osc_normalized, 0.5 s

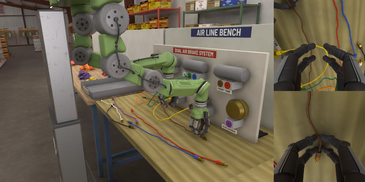R 530 -209 815, -1 0 -100, 100 -5 -1, 6, tips 18 -11 147, 18 10 146, -18 10 147, -18 -10 147. L 452 -32 940, 0 0 -100, -97 26 0, 18, tips 19 17 147, 18 -17 147, -18 -17 147, -18 17 147. Base. Camera -198 -974 1360, 42 86 -28, 89 -45 -4

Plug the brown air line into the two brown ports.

[0.001, 0.004, 0.096, 0.000, 0.000, 0.000, 1.00, 0.000, 0.044, -0.003, 0.000, -0.036, 0.000, 0.000, 0.002, -0.001, 0.000, -0.004, 0.000, 0.002, 0.000, -0.001, 0.000, 0.000, 0.000, 0.71, 0.000, 0.000, 0.000, 0.000, 0.000, 0.000, 0.000, 0.000, 0.000, 0.000, 0.000, 0.000, 0.000, 0.000, 0.000]
